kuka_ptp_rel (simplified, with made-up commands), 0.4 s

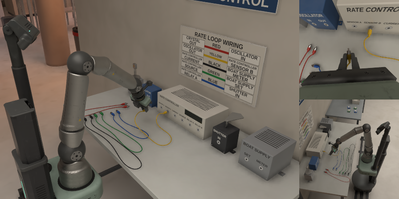R joints 2 8 15 122 17 23 -15, 523 128 79, 45 24 -86, 24 -96 -14, 12. Torso joints 366. Base. Camera -281 -996 846, 53 71 -46, 80 -60 0

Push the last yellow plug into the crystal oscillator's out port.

PTP_REL {A1 -23.32, A2 7.31, A3 -11.38, A4 -8.46, A5 -24.02, A6 -1.02, A7 43.30}
GRIP(0.0)
